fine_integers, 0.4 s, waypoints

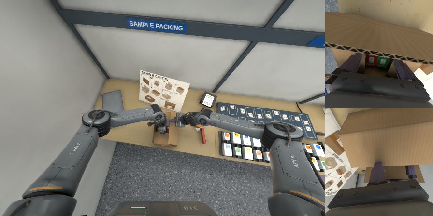R 450 -67 968, 17 59 -79, -99 11 -13, 0. L 413 -19 915, -2 -17 -98, 100 -10 0, 94. Base. Head 0 67. Camera 218 0 1765, 39 0 -92, 0 -100 0
44969,-6748,96800,-17338,18541,4435,0,41292,-1907,91482,22368,20277,-1961,9385,0,0,0,11,11697

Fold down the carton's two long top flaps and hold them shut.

44893,-6367,92516,-17352,18614,4368,0,40561,-1793,99392,22378,20277,-1999,9385,22,-2,-2,4,11691
